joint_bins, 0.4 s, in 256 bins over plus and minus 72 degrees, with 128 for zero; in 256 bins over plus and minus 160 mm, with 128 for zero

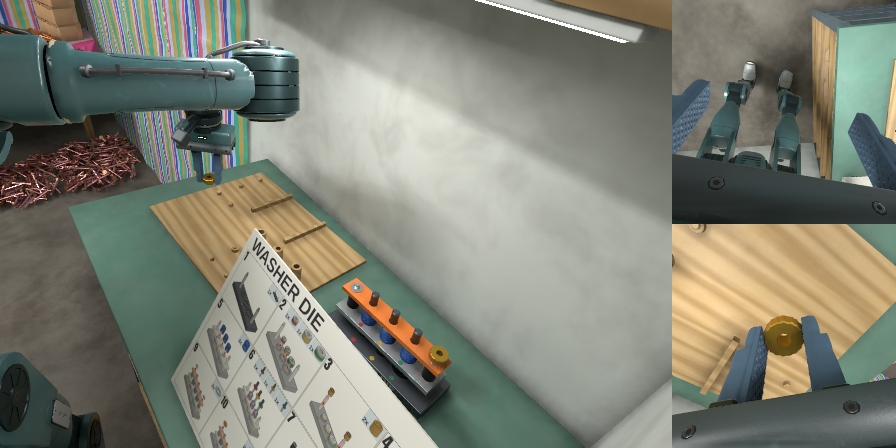R joints 60 87 -79 103 -96 71 38, 362 -474 137, 1 0 -100, 36 93 0, 28. L joints 116 8 -92 75 114 -98 68, 457 -15 438, 0 0 -100, 0 -100 0, 110. Torso joints 485. Base. Camera -429 -430 637, 72 -33 -62, -33 -94 12

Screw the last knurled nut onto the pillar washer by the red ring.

126 143 129 135 132 126 93 46 128 128 128 128 128 128 128 255 128 128 128 128
